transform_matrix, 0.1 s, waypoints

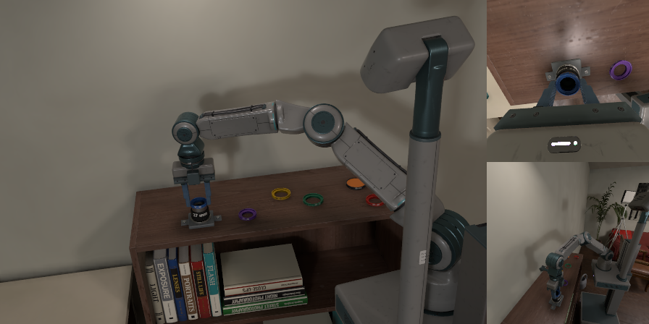R 456 504 69, 0 0 -100, -19 -98 0, 46. Base. Camera -834 632 870, 86 -18 -47, -24 -97 -8
matrix: 0.981 -0.192 -0.003 0.456 -0.192 -0.981 -0.004 0.504 -0.002 0.004 -1.000 0.069; gripper: 0.046
base: 0.000 0.000 0.000

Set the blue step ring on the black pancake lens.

matrix: 0.542 -0.840 -0.003 0.456 -0.840 -0.542 -0.012 0.505 0.008 0.009 -1.000 0.070; gripper: 0.036
